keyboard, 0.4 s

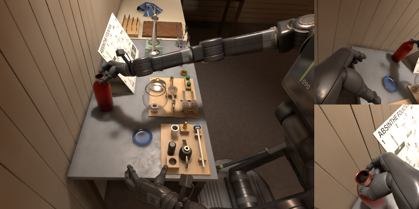R -227 577 679, -76 59 -27, -33 0 95, 19, tips 16 23 124, 18 69 125, 6 43 73, -10 40 65, -22 39 59. L -5 610 275, -5 50 86, 100 0 6, 96, tips 15 12 123, 21 -106 124, 4 -106 125, -13 -107 122, -28 -104 102. Base. Camera 762, 3 74 67, 100 -4 0

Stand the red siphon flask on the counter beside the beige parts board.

R> d13 r30 s15 q5 x17 thumb 3 12 -8 index 2 -11 -9 middle 0 0 -3 ring 0 0 -3 little 1 1 -3
